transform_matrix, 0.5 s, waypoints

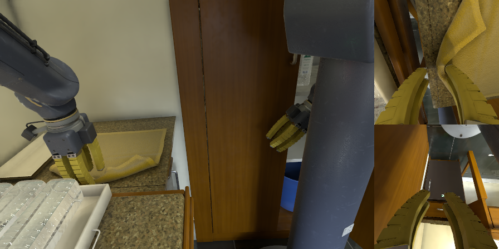R 214 4 210, 30 57 -76, -88 47 0, 31. L 193 590 314, 9 -4 -100, 92 -39 10, 41. Camera -290 501 639, 84 -30 -45, -38 -92 -9
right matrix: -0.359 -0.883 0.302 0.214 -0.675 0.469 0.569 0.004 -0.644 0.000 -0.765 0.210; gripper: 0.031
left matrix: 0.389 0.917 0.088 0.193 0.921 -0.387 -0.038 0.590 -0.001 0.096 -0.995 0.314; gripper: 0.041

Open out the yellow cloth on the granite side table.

right matrix: -0.357 -0.884 0.302 0.214 -0.677 0.468 0.569 0.004 -0.644 -0.001 -0.765 0.210; gripper: 0.030
left matrix: 0.389 0.921 -0.030 0.193 0.921 -0.389 0.014 0.601 0.001 -0.033 -0.999 0.364; gripper: 0.063
